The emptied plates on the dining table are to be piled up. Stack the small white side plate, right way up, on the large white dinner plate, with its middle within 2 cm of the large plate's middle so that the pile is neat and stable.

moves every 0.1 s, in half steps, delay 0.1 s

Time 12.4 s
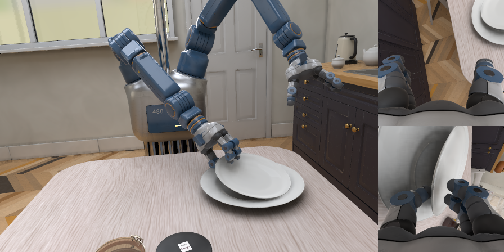C516 R516578434556567452551426456030t500469616i515524618m485521617e442496507 L588542466518579441405529509115t500572616i515429617m485429617e545442540

R484506514510500512500t500492499
R483504516508500511500
R479502519507500509500t500500499
R474500522t500504500
R472496526t500505501
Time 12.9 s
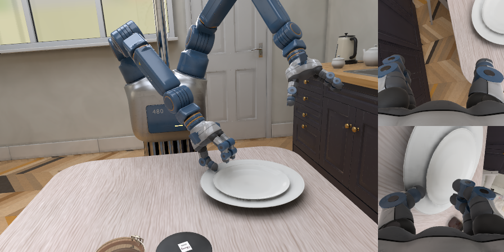C516 R511579439550575457557434452042t500463615i515528618m485528618e443490507 L588542466518579441405529509115t500572616i515429617m485429617e545442540

R469492528498500498500t500505501
R476490523t500504501
R484492514t500504501
R491494507
Rt500502500
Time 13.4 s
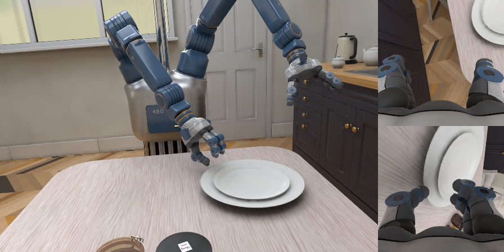C516 R505577444551574456556433452037t500469616i515528618m485528618e439482507 L588542466518579441405529509115t500572616i515429617m485429617e545442540

hold
hold
R489486508498500498500
R471470518
R453452527498500498500
R442440536498500498500
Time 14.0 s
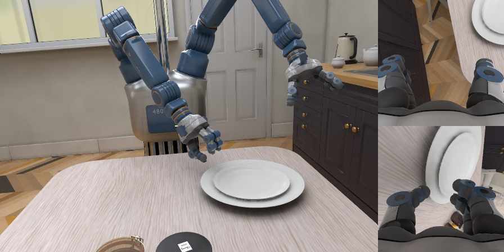C516 R501573446552573456556432453036t500470616i515528618m485528618e433474508 L588542466518579441405529509115t500572616i515429617m485429617e545442540

R433432538496500497500
R431432538496500497500
R442440534498500498500
R453452527500500498500
R469468519500500498500
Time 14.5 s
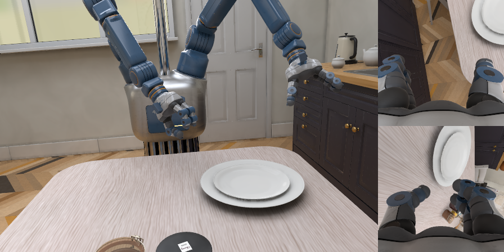C516 R484556456554571454554429454036t500470616i515528618m485528618e418456514 L588542466518579441405529509115t500572616i515429617m485429617e545442540

R482482511
R493492505
hold
R500498500
hold
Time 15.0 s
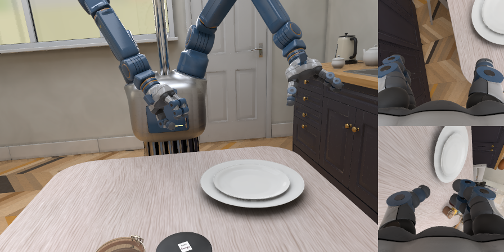C516 R480552458554570454553429454036t500470616i515528618m485528618e415454516 L588542466518579441405529509115t500572616i515429617m485429617e545442540

hold
hold
hold
hold
hold
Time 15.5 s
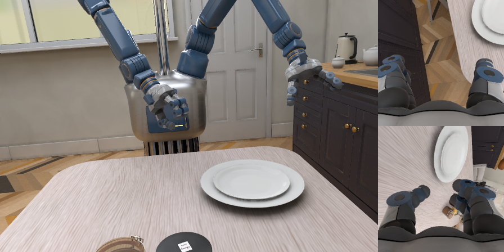C516 R480552458554570454553429454036t500470616i515528618m485528618e415454516 L588542466518579441405529509115t500572616i515429617m485429617e545442540

hold
hold
hold
hold
hold
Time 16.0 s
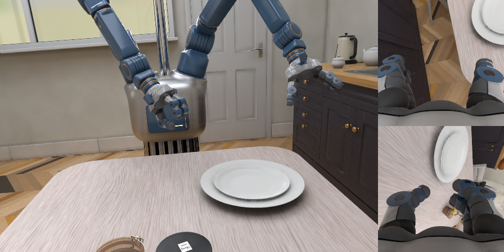C516 R480552458554570454553429454036t500470616i515528618m485528618e415454516 L588542466518579441405529509115t500572616i515429617m485429617e545442540

done
